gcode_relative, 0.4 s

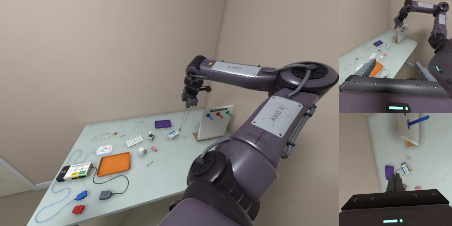R 313 -663 324, 25 -42 -87, -60 63 -48, 1. L 447 1 526, -19 -85 -49, -98 22 1, 110. Base. Camera 96 -79 655, 43 -73 -53, -86 -51 0

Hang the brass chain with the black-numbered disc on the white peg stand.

T1 G91 G1 X-0.4 Y-0.3 Z-0.1 A0.0 B0.0 C0.0 S0.0
T2 G91 G1 X-0.5 Y-0.4 Z0.1
M100 (base) -64.0 26.4 -4.2
